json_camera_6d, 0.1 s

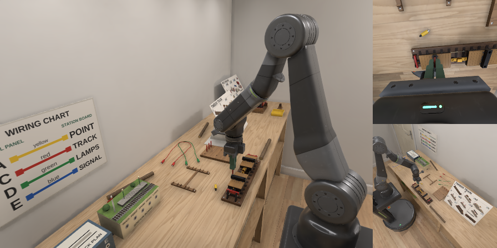R 202 183 927, 6 92 38, 50 -35 79, 4. Base. Camera 651, -6 -92 -38
{"arm": {"position": [0.202, 0.183, 0.927], "rotation": [-0.862, -0.147, 0.485, 0.503, -0.353, 0.789], "gripper": 0.004}, "base": [0.000, 0.000, 0.000]}

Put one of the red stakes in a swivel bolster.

{"arm": {"position": [0.204, 0.187, 0.928], "rotation": [-0.862, -0.147, 0.484, 0.503, -0.354, 0.789], "gripper": 0.000}, "base": [0.000, 0.000, -0.001]}
